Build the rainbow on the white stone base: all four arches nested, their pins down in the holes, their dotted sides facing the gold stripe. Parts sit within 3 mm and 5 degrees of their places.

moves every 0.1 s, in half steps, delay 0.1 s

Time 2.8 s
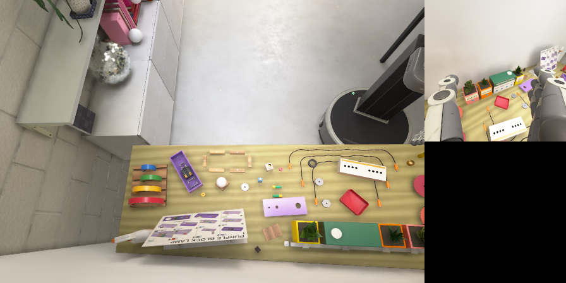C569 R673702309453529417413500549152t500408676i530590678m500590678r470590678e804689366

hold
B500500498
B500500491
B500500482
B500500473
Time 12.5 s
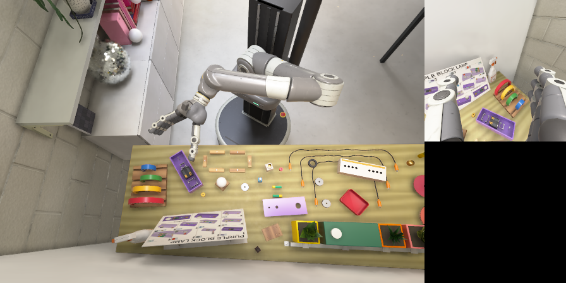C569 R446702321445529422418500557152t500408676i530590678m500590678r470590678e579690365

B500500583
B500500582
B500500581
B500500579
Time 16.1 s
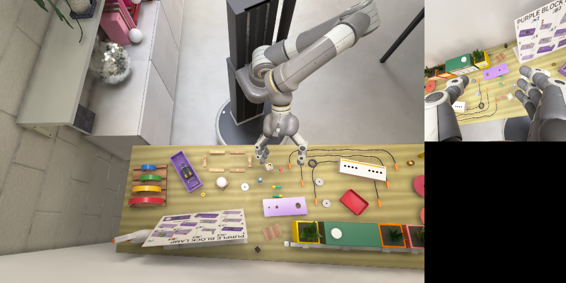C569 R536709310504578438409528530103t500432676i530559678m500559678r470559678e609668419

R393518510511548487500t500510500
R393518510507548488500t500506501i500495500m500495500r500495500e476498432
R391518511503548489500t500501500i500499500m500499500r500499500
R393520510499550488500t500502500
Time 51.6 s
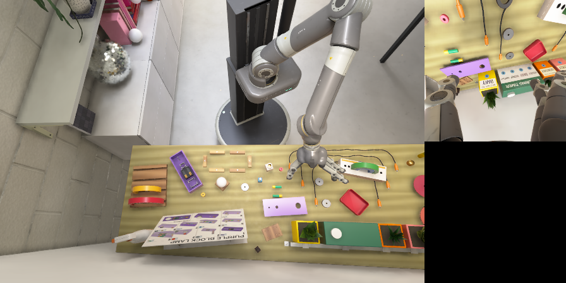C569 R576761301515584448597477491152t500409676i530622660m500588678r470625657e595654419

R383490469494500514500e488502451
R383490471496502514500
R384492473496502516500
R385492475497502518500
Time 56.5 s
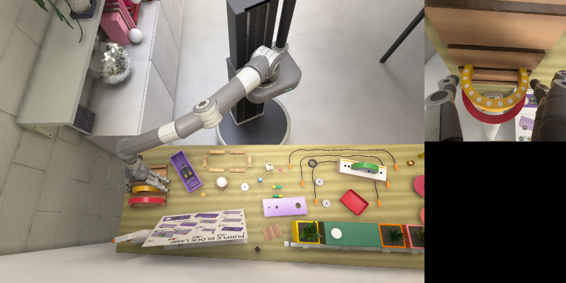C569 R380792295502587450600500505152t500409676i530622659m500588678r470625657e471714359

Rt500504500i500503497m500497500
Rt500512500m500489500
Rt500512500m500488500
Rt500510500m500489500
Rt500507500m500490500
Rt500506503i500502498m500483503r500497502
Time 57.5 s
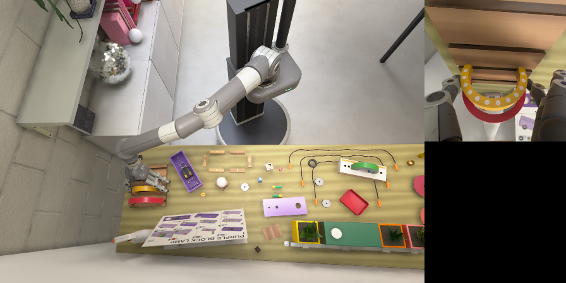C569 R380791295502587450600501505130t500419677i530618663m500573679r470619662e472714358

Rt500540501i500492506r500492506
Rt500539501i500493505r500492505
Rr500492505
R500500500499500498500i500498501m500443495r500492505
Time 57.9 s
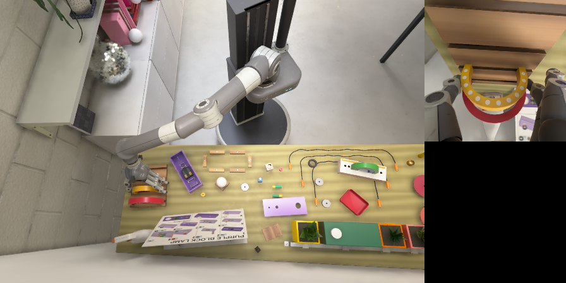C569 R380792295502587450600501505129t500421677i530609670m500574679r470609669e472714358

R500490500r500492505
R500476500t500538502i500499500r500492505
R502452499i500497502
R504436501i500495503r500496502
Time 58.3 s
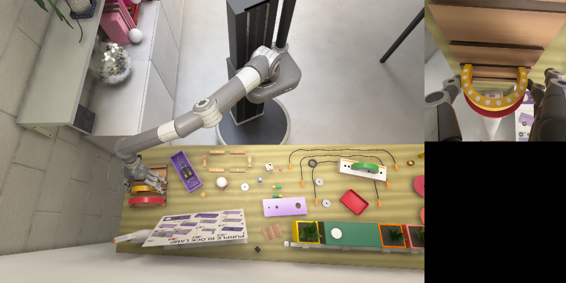C569 R380788295502586450600500505130t500421677i530607671m500574679r470600674e471712359

R515418500503502503500
R531406499504504507500
R554410499506504513500
R571426500507506517500e618416462
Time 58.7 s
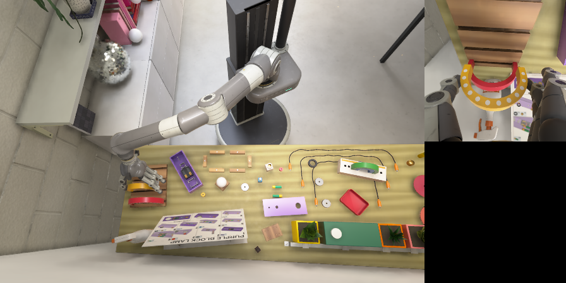C569 R385769295498587451600504503130t500420676i530603673m500573679r470597676e478701357

R587442498506508519500i500498501r500499500e628406475
R600456500505508517500e632398497
R608470500504506515500e626400518
R612480499504506513500r500498500e614408534
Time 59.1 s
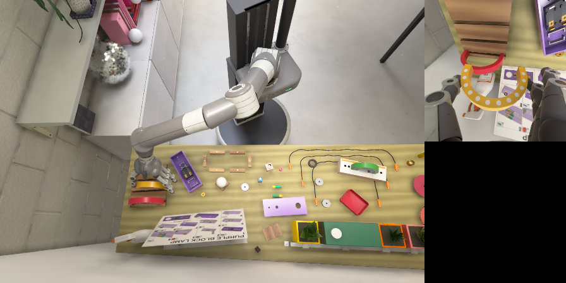C569 R404758294483587454598518498130t500420677i530601674m500574679r470596676e506680352

R616486500501506512500e612426536
R621488500498504509500
R623490500497504505500
R621492500496504501500
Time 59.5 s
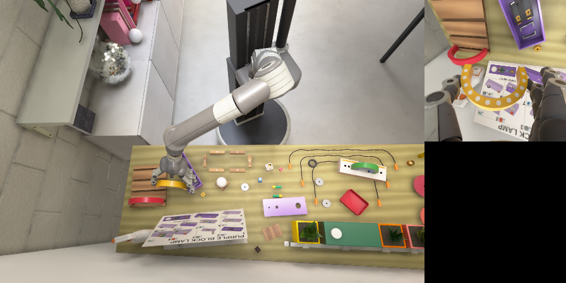C569 R430754294474585454596526493130t500420677i530601674m500574679r470594676e531663360

R621492500496502499500
R621494500494502495500
R621494500496500493500
R621494500495500491500e566478556
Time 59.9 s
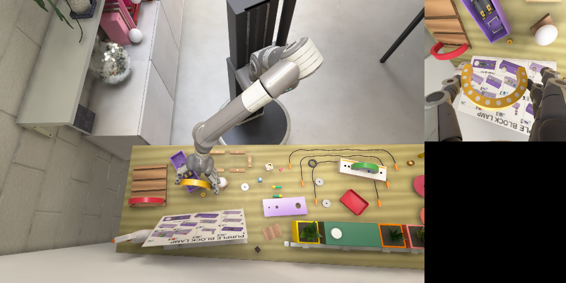C569 R458753295474583451596524490130t500420677i530601674m500574679r470594676e551654371

R621494500495500489500e560480558
R621496500495500489500e549478563
R619496501496500487500
R620496503496498487500
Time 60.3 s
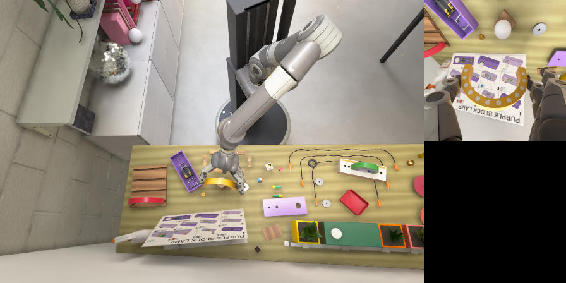C569 R485752295480582447598516489130t500420677i530601674m500574679r470594676e565649385

R618498504496498487500
R619500507497498484500
R619500507499498484500
R619502509499498484500
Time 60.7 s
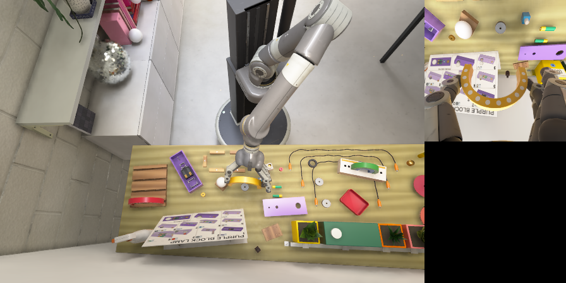C569 R512751296490583445599505490130t500420677i530601674m500574679r470594676e573645399

R618504512499498484500
R617506514501496483500
R617506516501498483500
R618508518501498483500
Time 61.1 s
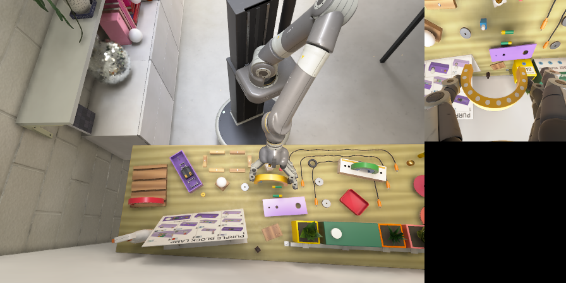C569 R539752299501583445599493491130t500420677i530601674m500574679r470594676e579645411

R618508520504498484500
R616510519506498484500
R616510519506498486500
R616510521507498488500
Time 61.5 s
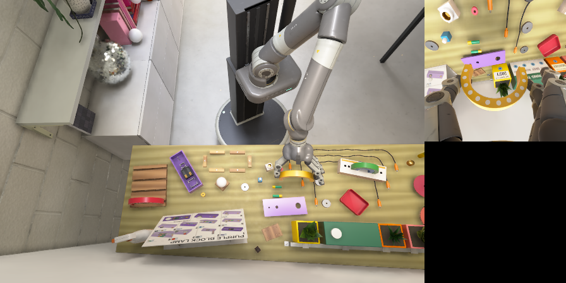C569 R565755303511584447598481491130t500420677i530601674m500574679r470594676e584646420

R619510522507498490500
R619512522508500491500
R618510520507500494500
R618510520508500498500
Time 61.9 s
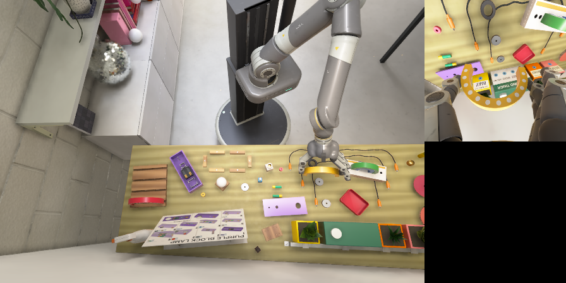C569 R592757308516586452596475489130t500420677i530601674m500574679r470594676e592651427

R618510520506502500500
R619512522506504505500
R619512524503506510500
R621512521500506515500
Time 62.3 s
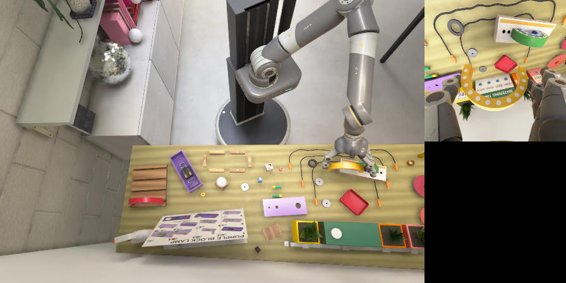C569 R619760313513589455597479485130t500420677i530601674m500574679r470594676e604661435

R621512521499508519500
R610514520496508522500
R594516516494508523500
R566516512494506516500
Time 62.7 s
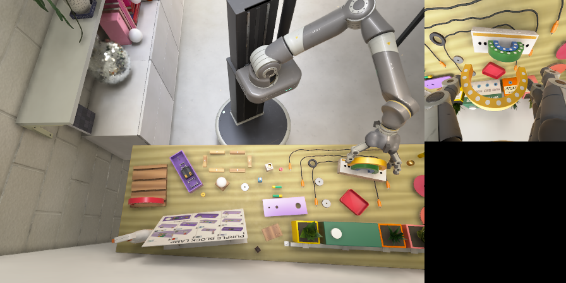C569 R644763318495588453598494480130t500420677i530601674m500574679r470594676e619681442

R535514506496504509500
R511506501
hold
R500498500499498498500
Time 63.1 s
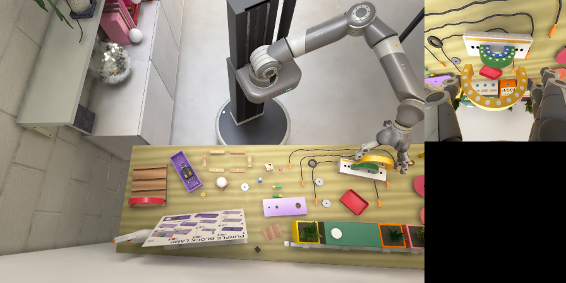C569 R651765319488587452597501477130t500420677i530601674m500574679r470594676e624691443

hold
hold
R498500499
hold
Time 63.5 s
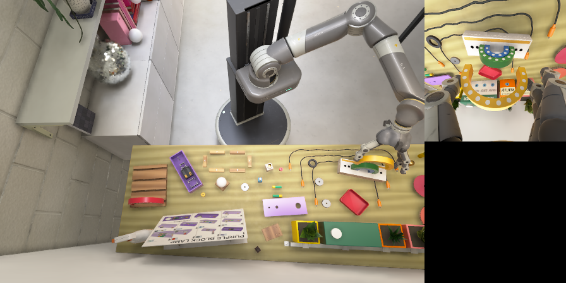C569 R651765319489587451597500478130t500420677i530601674m500574679r470594676e624691443

R500504500
R504512499501502502500
R503530497
R503548497
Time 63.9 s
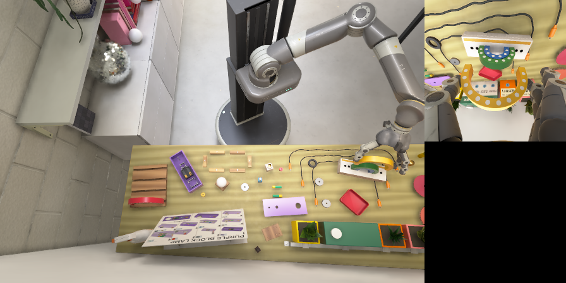C569 R652767319488587452597501477130t500420677i530601674m500574679r470594676e624692443

R502556499
R501558502
R500548500
R500532500
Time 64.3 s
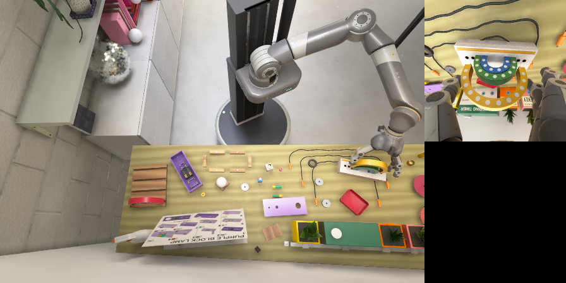C569 R652780318487587452597501477130t500420677i530601674m500574679r470594676e626698442

R500514500
hold
R498500501500502500500
hold
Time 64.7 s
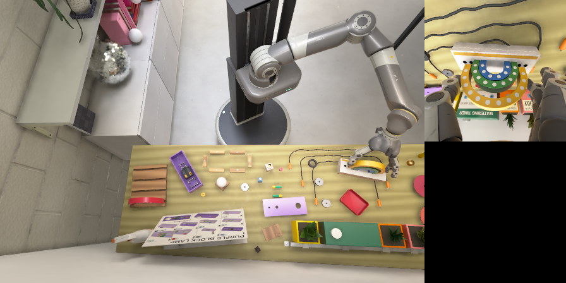C569 R652783318487587452597501477130t500420677i530601674m500574679r470594676e627700442

hold
R500500500
R502502501500498500500
R502504501
R501506502
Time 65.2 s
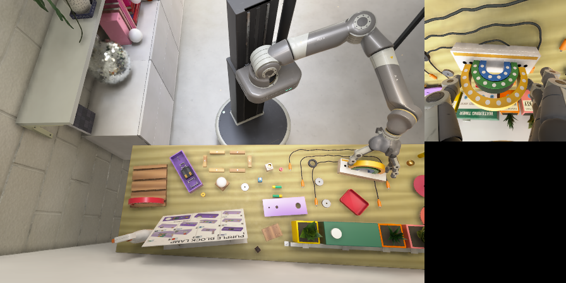C569 R652783318487587452597501477130t500420677i530601674m500574679r470594676e627701442

R500508500
R500512500
R500514500
R498512501
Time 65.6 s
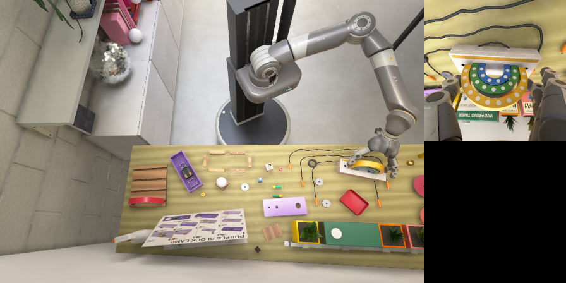C569 R652786319487587452597501477130t500420677i530601674m500574679r470594676e628702442

R498508501
R500504500
hold
hold
hold
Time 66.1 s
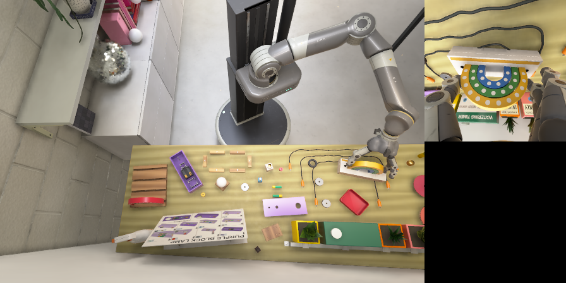C569 R652787319487587452597501477130t500420677i530601674m500574679r470594676e628703442

Rt500531504i500498501m500454501
Rt500516504i500496502m500467505r500499501
Rt500501503i500493503m500490505r500498502
Rt500490500i500492503m500509501r500497502
Rt500492500i500493502m500517497
Rm500516497
Rt500494498
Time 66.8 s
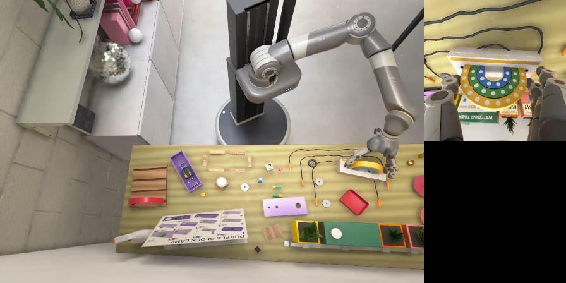C569 R652788319488587452597501477144t500413677i530592678m500580681r470592678e628703442

Rt500496499
Rr500499500
R500492500
R500478500
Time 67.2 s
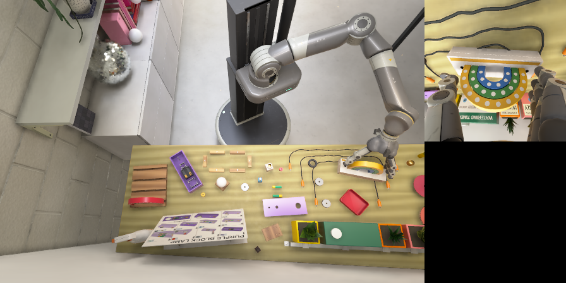C569 R652788319487587452597501477152t500407676i530590678m500591678r470591678e628703442

R500456500
R500432500
R498430501
R498446501
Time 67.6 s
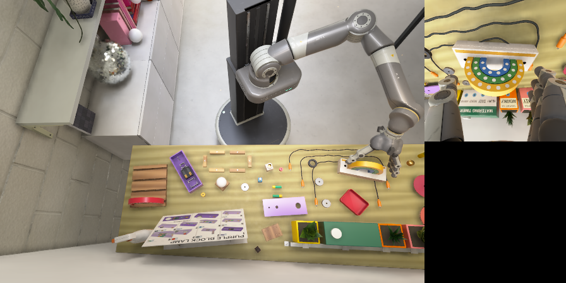C569 R652778318488587452597501477152t500407676i530590678m500591678r470590678e627698442

R500470500
hold
hold
hold
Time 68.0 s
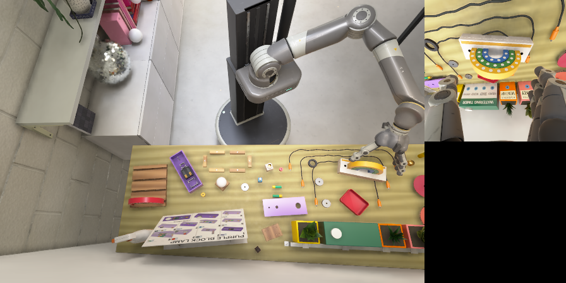C569 R652770319488587452597501477152t500407676i530590678m500591678r470590678e625695443

hold
R496486499499500498500t500505500i500495500m500496500r500495500
R484472496500500494500t500512500i500487500m500488500r500488500
R450464492501502483500r500488500
R413466488504506472500t500510499i500488500m500490499r500489500
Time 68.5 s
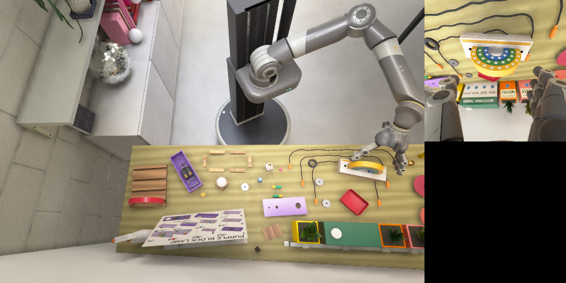C569 R651767318489587452597499477150t500412677i530585678m500586679r470585678e624692443

R389472484503508468500t500508499i500488500m500490499r500489500e444398487
R380478481501508468500t500507500i500488500m500489500r500489500e435398477
R376482482500510473500t500506500i500488500m500489500r500489500
R376484482500512477500t500507500i500488500m500488500r500489500
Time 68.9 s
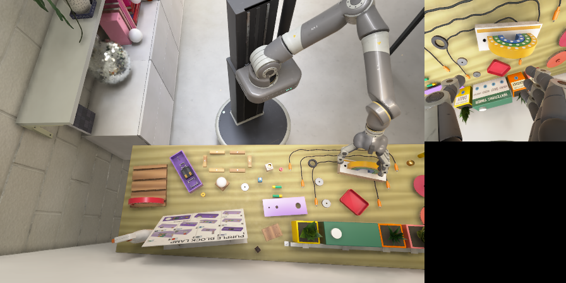C569 R629761315508588453593477472125t500423676i530569678m500571678r470570678e612671441

R379486483499514484500t500508500i500488500m500489500r500488500
R378488481501514487500t500508500i500488500m500488500r500488500
R379488483499516490500t500509500i500488500m500488500r500488500
R376488482496518493500t500510500i500488500m500488500r500488500
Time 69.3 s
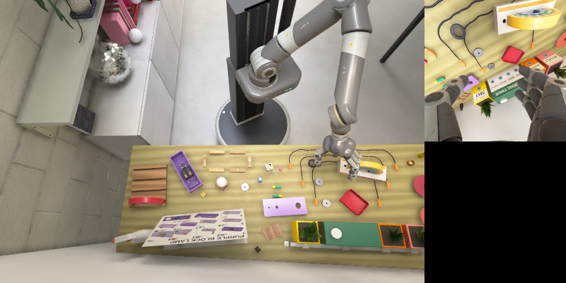C569 R602758311516586452586463463104t500431676i530555678m500558678r470557678e598656433

R379488483496516495500t500510500i500488500m500488500r500488500
R380488481498518499500t500511500i500488500m500488500r500488500
R380488481498518501500t500511500i500488500m500488500r500488500
R380490482499518502500t500511500i500490500m500488500r500488500
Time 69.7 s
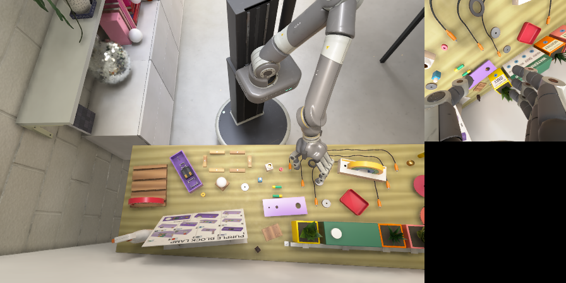C569 R574755307514584448578458453080t500441676i530542678m500544678r470543678e589649426

R380490482497520503500t500511500i500495500m500495500r500495500
R380490481497520503500t500511500i500496500m500495500r500495500
R382492482499520504500t500512500i500498500m500497500
R380494481500520506500t500512499
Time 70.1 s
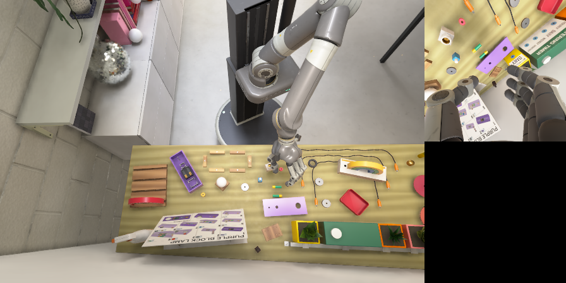C569 R547753303505583445571458443058t500453676i530533678m500535678r470534678e583646417

R382494480500520506500t500504499i500498500m500497500r500497500
R380496482500520506500t500512496i500493498m500492498r500493498
R380500481498520507500t500502500i500499500m500499500r500499500
R380502481500520506500t500511498i500496499m500495499r500496499
